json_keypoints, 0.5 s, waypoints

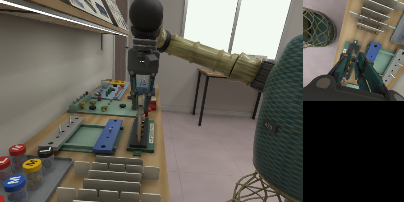R 604 -7 152, 0 0 -100, 100 -7 0, 19. Base. Camera 616 493 315, -8 -95 -30, -100 6 7
{"arm": {"points": [603.2, -7.0, 272.2, 584.3, -6.1, 152.1, 622.9, -8.7, 152.2]}, "base": [0.0, 0.0, 0.000]}

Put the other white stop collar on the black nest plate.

{"arm": {"points": [603.8, -7.2, 259.7, 587.6, -6.5, 139.7, 620.7, -8.7, 139.8]}}
